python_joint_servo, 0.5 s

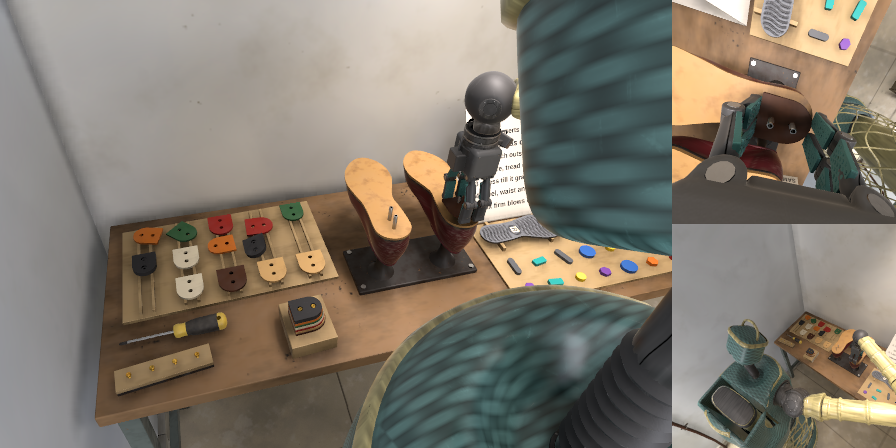R joints 125 70 55 125 -81 -83 -30, 579 -359 198, 0 0 -100, -99 16 0, 65. Torso joints 639. Base. Camera 2 204 822, 66 -32 -67, -41 -91 3
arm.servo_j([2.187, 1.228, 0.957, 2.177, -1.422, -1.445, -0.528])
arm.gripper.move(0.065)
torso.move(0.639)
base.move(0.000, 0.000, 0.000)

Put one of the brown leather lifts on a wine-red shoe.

arm.servo_j([2.172, 1.227, 0.949, 2.178, -1.437, -1.428, -0.517])
arm.gripper.move(0.079)
